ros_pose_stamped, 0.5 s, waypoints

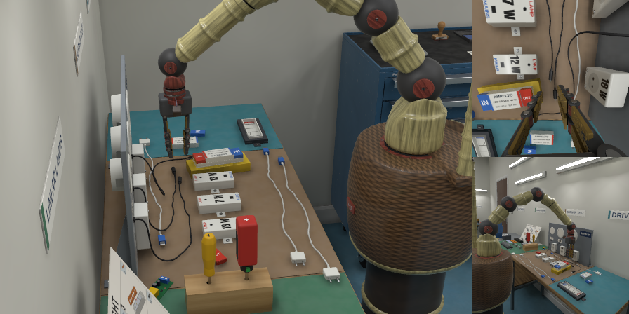R 679 -225 102, -1 -6 -100, 100 2 -1, 34. Base. Camera 815 1536 982, -16 -87 -46, -98 18 0
pose: {position: {x: 0.6792, y: -0.2246, z: 0.1022}, orientation: {x: 0.701, y: 0.712, z: -0.026, w: 0.016}}
gripper: {position: 0.0336}
base: {forward: 0.0000, left: 0.0000, turn_left: 0.000}

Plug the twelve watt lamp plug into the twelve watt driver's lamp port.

pose: {position: {x: 0.6938, y: -0.2514, z: 0.0505}, orientation: {x: 0.700, y: 0.713, z: -0.026, w: 0.023}}
base: {forward: 0.0000, left: -0.0001, turn_left: 0.000}
